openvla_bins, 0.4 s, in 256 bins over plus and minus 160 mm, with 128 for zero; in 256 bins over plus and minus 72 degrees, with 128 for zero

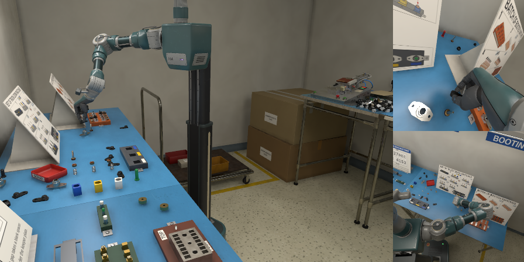R -612 -62 1583, -1 96 29, -90 -14 41, 1, tips 16 35 124, 16 56 125, 7 44 66, -10 41 58, -21 40 53. Base. Camera 1389, 1 -95 -30

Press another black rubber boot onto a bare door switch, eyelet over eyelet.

142 100 163 128 156 137 0 128 128 128 128 128 128 128 129 126 128 129 127 128 128 128 128 128 128
